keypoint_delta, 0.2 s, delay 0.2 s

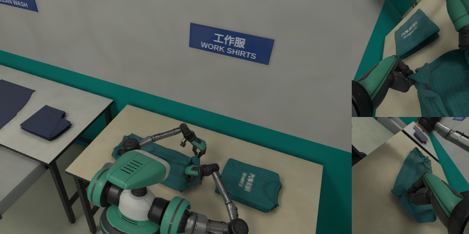R 103 1456 1127, -12 99 5, -84 -12 52, 0, tips 12 48 122, 21 44 123, 3 52 128, -12 47 121, -28 49 109. L 176 1437 1313, 1 100 4, -96 0 28, 0, tips 15 -36 123, 21 -49 125, 5 -44 124, -12 -47 122, -28 -49 109. Base. Camera 2336, 1 65 76, 100 -2 0

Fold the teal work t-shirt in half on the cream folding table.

R470470516507500497508501498t509534478i497481489m502483490r500500500l500500500 L497490510501499502501499501t506463479i497523488m500509494r500500500l500500500
